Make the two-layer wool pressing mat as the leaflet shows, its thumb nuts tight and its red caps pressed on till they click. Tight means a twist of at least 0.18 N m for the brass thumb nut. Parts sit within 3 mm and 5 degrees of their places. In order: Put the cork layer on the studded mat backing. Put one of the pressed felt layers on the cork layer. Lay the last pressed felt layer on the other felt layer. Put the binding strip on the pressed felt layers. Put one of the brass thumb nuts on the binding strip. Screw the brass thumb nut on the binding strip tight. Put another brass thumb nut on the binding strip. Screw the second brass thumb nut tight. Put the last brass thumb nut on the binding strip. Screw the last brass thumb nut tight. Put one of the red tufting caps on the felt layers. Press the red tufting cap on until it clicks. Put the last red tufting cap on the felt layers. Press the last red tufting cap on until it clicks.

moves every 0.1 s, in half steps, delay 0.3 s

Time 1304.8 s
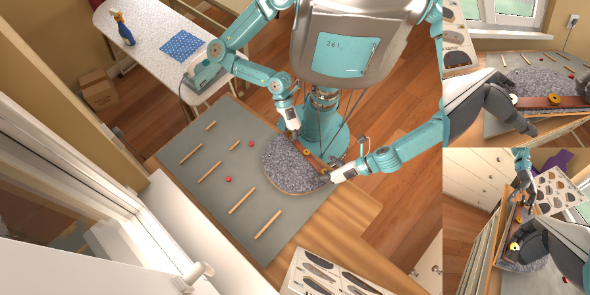C561 R543743395501600501522501402017t516532624i524562625m506567625e479695464 L567745355452571551570495572071t515513623i515396624m506457574e667692381

R495500498501604502500
R497498497499590503500t499508498i499496499m499494498e639564501
R497500499501568502500t500501500i500499500m499500500e657562532
R497500503503536501500t501500500i500502500m500501500e618540539 L503522503
R495502504503498503500t500499500i500502500m500502500
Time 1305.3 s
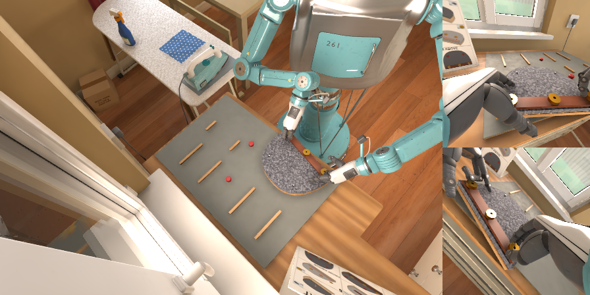C561 R543742394501600499434500425018t517531624i523562625m507566625e503715459 L567745355452571551570495572071t515513623i515396624m506457574e667692381

R496502502501460502500t500498500i500502500m500502500
R496502502499424503500t499498500m500502500
R498502501500402500500t499493500i500505500m500504500
R500502500500394500500t498493500i500506500m500502500
R499500498500392500500
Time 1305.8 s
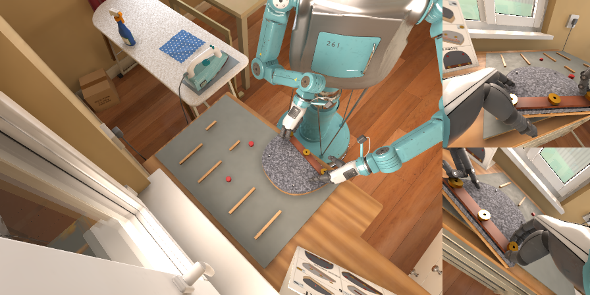C561 R543742394501600500432500427024t517529625i524567626m506569625e522723466 L567745355452571551570495572071t515513623i515396624m506457574e667691381

R499500498500392500500t499498500i500501500e382430505
R497498499499392498500
R497500499501392497500
R497500497501394497500
R496500495501394497500
